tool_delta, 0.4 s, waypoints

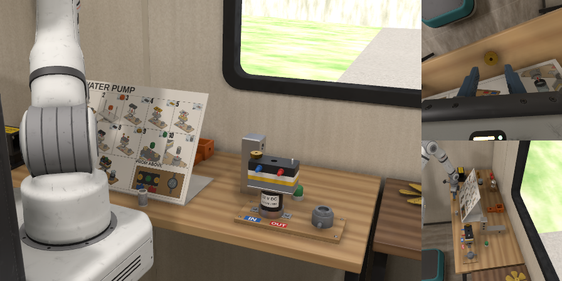R -347 510 1194, 0 100 0, -78 0 62, 43. Base. Camera 566, 0 33 94, 100 -1 0

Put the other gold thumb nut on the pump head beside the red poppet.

R510499539500500500500 B500500500
